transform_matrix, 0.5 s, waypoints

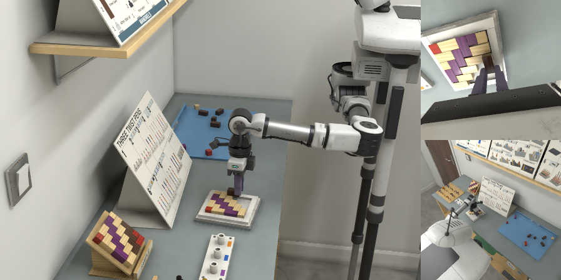R 563 407 914, -1 -1 -100, -10 -100 1, 18. Base. Camera 394 1886 1780, 16 -89 -43, -98 -18 1
matrix: 0.995 -0.098 -0.011 0.563 -0.098 -0.995 -0.005 0.407 -0.011 0.007 -1.000 0.914; gripper: 0.018
base: 0.000 0.000 0.000

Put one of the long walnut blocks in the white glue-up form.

matrix: 0.995 -0.098 -0.011 0.567 -0.098 -0.995 -0.004 0.405 -0.010 0.005 -1.000 0.898; gripper: 0.000
